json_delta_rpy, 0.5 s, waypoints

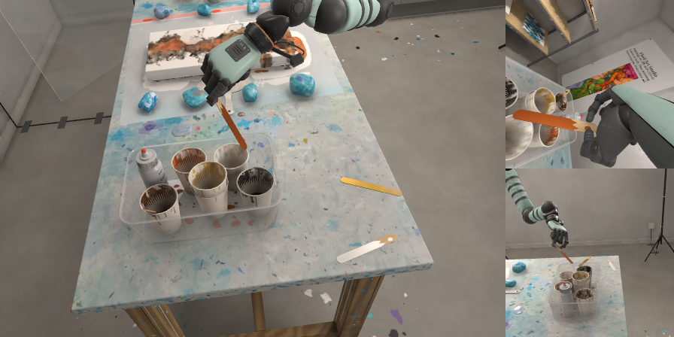R 685 -65 1142, 29 -47 -83, 96 15 25, 5, tips 15 32 109, 22 58 110, 5 45 63, -12 43 56, -28 40 51. Base. Camera 1082 447 1637, -46 -48 -75, -67 74 -6

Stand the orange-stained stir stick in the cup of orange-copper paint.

{"arm": {"position": {"x": 68.2, "y": -47.2, "z": 5.5}, "rotation": {"roll": -17.0, "pitch": 2.0, "yaw": 11.2}, "grip": 0.00, "thumb": {"thumb_x": 2.0, "thumb_y": 10.5, "thumb_z": -4.5}, "index": {"index_x": -1.0, "index_y": -9.6, "index_z": -5.7}, "middle": {"middle_x": 0.0, "middle_y": 0.0, "middle_z": -0.1}, "ring": {"ring_x": 0.0, "ring_y": 0.0, "ring_z": -0.1}, "little": {"little_x": 0.0, "little_y": 0.0, "little_z": -0.1}}}
